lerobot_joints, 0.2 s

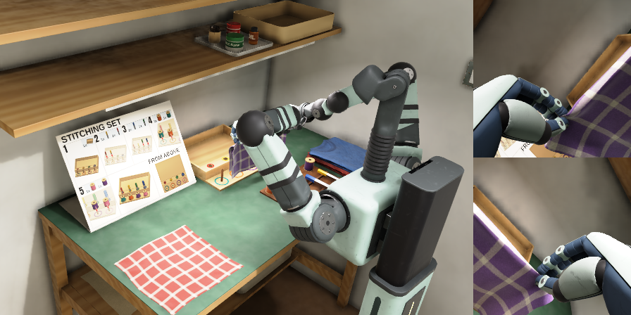R joints 155 23 59 125 64 11 9, 494 -102 199, 38 -1 -93, 93 -2 38, 0, tips 13 33 104, 19 45 105, 5 46 105, -9 36 47. L joints 150 24 64 123 67 12 6, 499 93 199, 37 0 -93, -93 1 -37, 0, tips 13 -34 103, 20 -44 105, 5 -43 104, -8 -36 47. Torso joints 563. Base. Camera -504 1069 976, 62 -60 -51, -66 -75 7
{"right_j1.pos": 155.3, "right_j2.pos": 23.0, "right_j3.pos": 58.7, "right_j4.pos": 125.2, "right_j5.pos": 63.6, "right_j6.pos": 11.4, "right_j7.pos": 8.5, "right_grip.pos": 0, "right_thumb_x.pos": 13.2, "right_thumb_y.pos": 33.3, "right_thumb_z.pos": 103.6, "right_index_x.pos": 19.3, "right_index_y.pos": 44.8, "right_index_z.pos": 104.8, "right_middle_x.pos": 5.4, "right_middle_y.pos": 46.0, "right_middle_z.pos": 104.6, "right_ring_x.pos": -8.5, "right_ring_y.pos": 36.3, "right_ring_z.pos": 47.2, "left_j1.pos": 150.3, "left_j2.pos": 24.3, "left_j3.pos": 64.3, "left_j4.pos": 123.1, "left_j5.pos": 67.5, "left_j6.pos": 12.4, "left_j7.pos": 5.5, "left_grip.pos": 0, "left_thumb_x.pos": 13.3, "left_thumb_y.pos": -33.9, "left_thumb_z.pos": 103.3, "left_index_x.pos": 19.9, "left_index_y.pos": -44.0, "left_index_z.pos": 104.5, "left_middle_x.pos": 5.3, "left_middle_y.pos": -43.5, "left_middle_z.pos": 104.4, "left_ring_x.pos": -8.4, "left_ring_y.pos": -35.8, "left_ring_z.pos": 46.7, "t1.pos": 562.9, "forward.pos": 0.0, "left.pos": 0.0, "turn_left.pos": 0.0}

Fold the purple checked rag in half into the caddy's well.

{"right_j1.pos": 155.3, "right_j2.pos": 23.0, "right_j3.pos": 58.7, "right_j4.pos": 125.2, "right_j5.pos": 63.6, "right_j6.pos": 11.4, "right_j7.pos": 8.5, "right_grip.pos": 0, "right_thumb_x.pos": 13.9, "right_thumb_y.pos": 42.7, "right_thumb_z.pos": 99.4, "right_index_x.pos": 18.4, "right_index_y.pos": 40.3, "right_index_z.pos": 103.2, "right_middle_x.pos": 4.9, "right_middle_y.pos": 41.8, "right_middle_z.pos": 103.0, "right_ring_x.pos": -8.5, "right_ring_y.pos": 35.7, "right_ring_z.pos": 47.7, "left_j1.pos": 150.3, "left_j2.pos": 24.3, "left_j3.pos": 64.3, "left_j4.pos": 123.0, "left_j5.pos": 67.5, "left_j6.pos": 12.4, "left_j7.pos": 5.5, "left_grip.pos": 0, "left_thumb_x.pos": 13.9, "left_thumb_y.pos": -43.0, "left_thumb_z.pos": 99.8, "left_index_x.pos": 18.6, "left_index_y.pos": -39.1, "left_index_z.pos": 102.8, "left_middle_x.pos": 4.9, "left_middle_y.pos": -39.3, "left_middle_z.pos": 102.3, "left_ring_x.pos": -8.3, "left_ring_y.pos": -35.6, "left_ring_z.pos": 47.0, "t1.pos": 562.9, "forward.pos": -0.3, "left.pos": 0.2, "turn_left.pos": 0.0}
